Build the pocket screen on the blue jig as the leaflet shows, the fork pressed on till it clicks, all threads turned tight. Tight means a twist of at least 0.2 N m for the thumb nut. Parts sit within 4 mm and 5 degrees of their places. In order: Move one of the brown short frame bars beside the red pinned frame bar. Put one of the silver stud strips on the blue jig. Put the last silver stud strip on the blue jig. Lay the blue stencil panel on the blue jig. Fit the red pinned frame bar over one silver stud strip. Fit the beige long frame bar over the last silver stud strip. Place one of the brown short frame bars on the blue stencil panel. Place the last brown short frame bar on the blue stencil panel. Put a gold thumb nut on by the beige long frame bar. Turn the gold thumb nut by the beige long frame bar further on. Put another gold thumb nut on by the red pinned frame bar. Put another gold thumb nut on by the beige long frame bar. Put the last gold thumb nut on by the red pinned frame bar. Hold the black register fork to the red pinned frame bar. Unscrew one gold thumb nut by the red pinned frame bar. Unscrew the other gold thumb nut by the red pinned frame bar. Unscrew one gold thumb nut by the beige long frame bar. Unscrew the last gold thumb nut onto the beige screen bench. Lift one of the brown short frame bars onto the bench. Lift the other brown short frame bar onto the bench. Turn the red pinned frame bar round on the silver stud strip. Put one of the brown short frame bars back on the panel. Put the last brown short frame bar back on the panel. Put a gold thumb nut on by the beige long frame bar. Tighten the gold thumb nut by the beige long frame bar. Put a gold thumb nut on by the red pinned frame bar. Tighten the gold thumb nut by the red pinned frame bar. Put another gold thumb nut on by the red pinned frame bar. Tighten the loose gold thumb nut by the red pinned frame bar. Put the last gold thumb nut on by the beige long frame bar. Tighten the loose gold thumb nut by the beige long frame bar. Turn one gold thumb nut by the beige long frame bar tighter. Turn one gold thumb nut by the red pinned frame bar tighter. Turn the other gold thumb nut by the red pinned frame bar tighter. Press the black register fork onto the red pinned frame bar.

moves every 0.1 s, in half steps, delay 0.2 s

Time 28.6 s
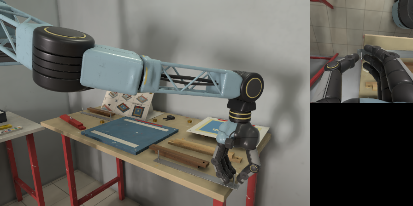C514 R560595406500600500420500560007t500484676i530514678m500514678r470514678e453504370

Rt500505500i500495500m500501500r500495500
Rt500505500i500495500m500501500r500495500
Rt500504498i500498499m500496499r500498499
Rt500509495i500497497m500491497r500497497
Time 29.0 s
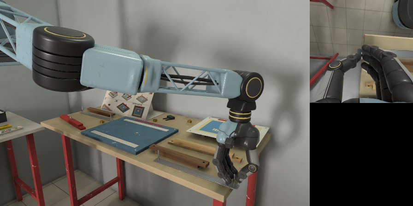C514 R560595405500600500420500560003t500487676i530509678m500514678r470509678e453503370

Rt500513493i500495497m500488496r500495497
hold
Ri500496499m500488496r500496499
R504498496
R516498488m500487495
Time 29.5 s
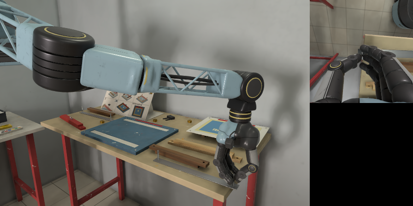C514 R560595405500600500420500560000t500490675i530504675m500514679r470504675e453504370

R526498481
R531500477
R531500475
R531498475
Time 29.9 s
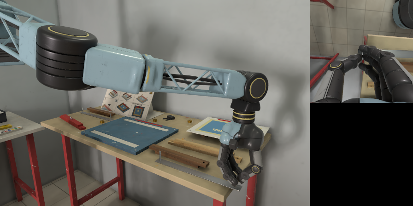C514 R563595403499600500420499560000t500490675i530501675m500514679r470502675e455503372

R531498475
R529500479
R520500484
hold
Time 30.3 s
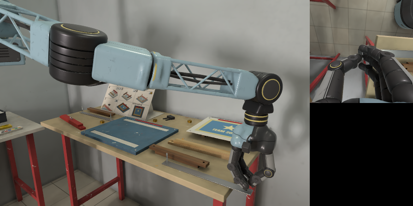C514 R570595398499600500420499560000t500491674i530501675m500514679r470502675e459501377

Rt500506498i500502501m500488496r500502501
R500498500t500502500i500504502m500490497r500504502
hold
Ri500502501m500493497r500502501
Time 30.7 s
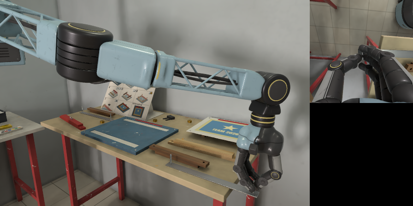C514 R572595396499600500420499560000t500490675i530501675m500514679r470502675e461501380

Rt500502499i500499499m500498499r500499499
Rt500501499i500498499m500501500r500498499
Rt500500499i500499499m500501500r500499499
Rm500501500
Rt500499500i500501500m500501500r500501500
Rt500497500i500503500m500503500r500503500
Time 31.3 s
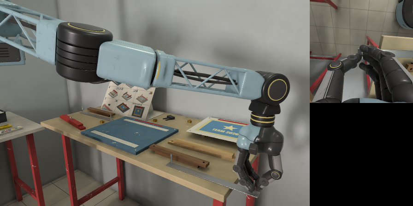C514 R572595396500600500420500560004t500488675i530503676m500515679r470504675e461501380

Rt500492500i500510501m500506499r500510501
Rt500488500i500515502m500508499r500514502
Rt500489500i500516502m500508499r500516502
Ri500512502m500505500
Rm500501500r500507501
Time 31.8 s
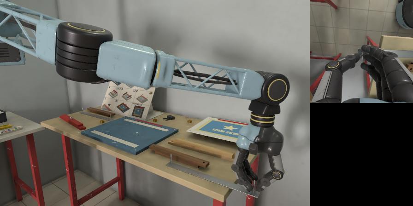C514 R572595396500600500420500560015t500482676i530511676m500520678r470512676e461501380

hold
hold
Ri500501500
hold
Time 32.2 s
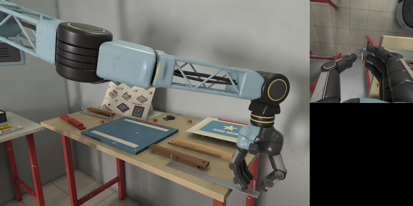C514 R572595396500600500420500560026t500475676i530523678m500524678r470523678e461501380

hold
R500482502t500496500i500504500m500503500r500504500
R497460506500500498500t500493500i500507500m500507500r500507500
R491440525499490494500t500492500i500508500m500508500r500508500
R483434544497478488500
R477450558494468481500e459490439
R475476561493466473500i500501500m500501500
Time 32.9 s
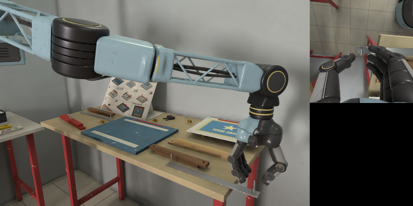C514 R572588398502600499419502559036t500470676i530529678m500529678r470529678e459498375

R472494565492464469500
R470500571488458464500
R467500577485452460500e450512450
R466502581483446460500e456516461
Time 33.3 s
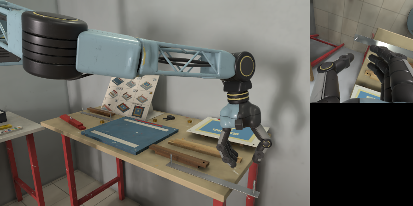C514 R567581412523597496409523534042t500466676i530532678m500532678r470532678e448497361

R466502581480444467500e469508472
R468502583478442481500e497488492
R470500585476442497500e523466511
R472498583478442516500e549446532
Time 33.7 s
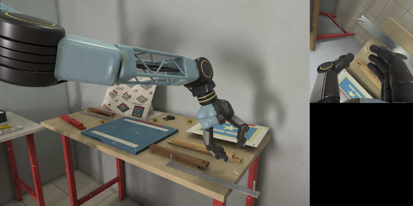C514 R561581426546589496411546500042t500466676i530532678m500532678r470532678e442498355

R475498580480444532500e563440550
R477498578485448541500
R479498580487450545500
R476500582488450547500
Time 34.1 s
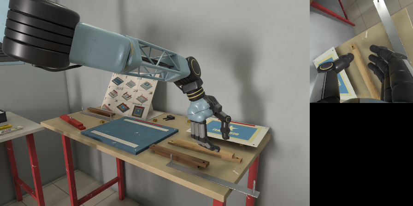C514 R555582443541591500417537458042t500466676i530532678m500532678r470532678e450490361

R476504582491452545500e565490598
R479526572494458538500
R484544554497468526500
R490550531498480514500
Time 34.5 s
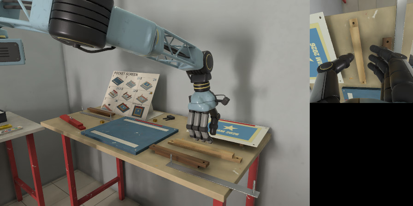C514 R549582459512599500431509429042t500466676i530532678m500532678r470532678e464483378

R495540511
R498522502
hold
hold
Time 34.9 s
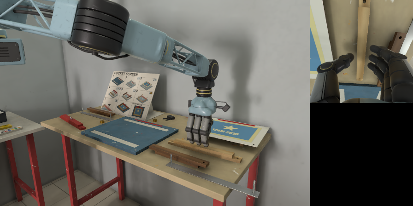C514 R547591467500600499443499418042t500466676i530532678m500532678r470532678e469488389

R500502500
R500516500
R498532500
R498540502
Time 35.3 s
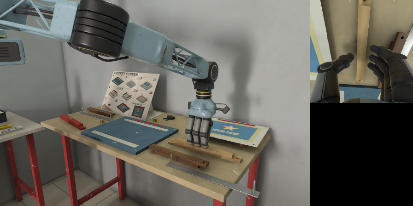C514 R547592467500600500442500418042t500466676i530532678m500532678r470532678e469488389

R500536502
R500522500
hold
hold
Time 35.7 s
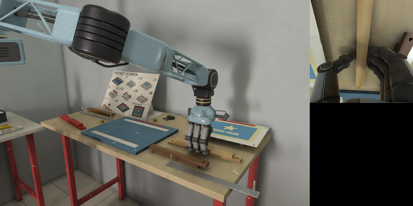C514 R547600467500600500442500418042t500466676i530532678m500532678r470532678e469492390

Rt500501500i500498500m500498500r500498500
Rt500505500i500494500m500494500r500495500
Rt500508500i500491500m500491500r500491500
Rt500511500i500489500m500489500r500489500
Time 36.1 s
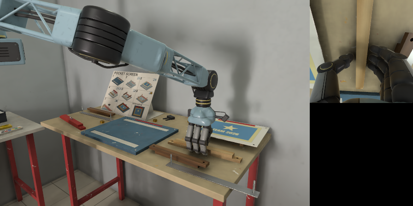C514 R547600467500600500442500418041t500467676i530531678m500531678r470531678e469492390

Rt500511500i500493500m500493500r500489500
Rt500499500i500498500m500498500r500495500
Rt500510497i500494498m500494498r500495498
Rt500521491i500488495m500488495r500490495
